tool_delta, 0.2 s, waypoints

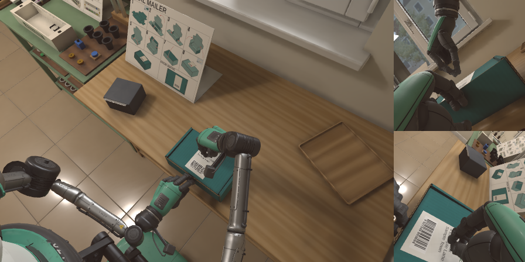R -35 766 367, -4 100 4, -71 -6 70, 0, tips 16 44 123, 25 51 125, 6 49 125, -11 43 56, -22 42 51. L -106 829 283, 44 69 57, -42 72 -55, 21, tips 15 -29 125, 23 -64 126, 6 -65 125, -10 -40 66, -21 -39 60. Base. Camera 870, -8 86 51, 100 9 0

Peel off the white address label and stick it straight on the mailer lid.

R500500500t500501499i499498499m499500500r500499503l501499503 L500487513500500500501t500501499m500500500r500500500l500500499 B500500500
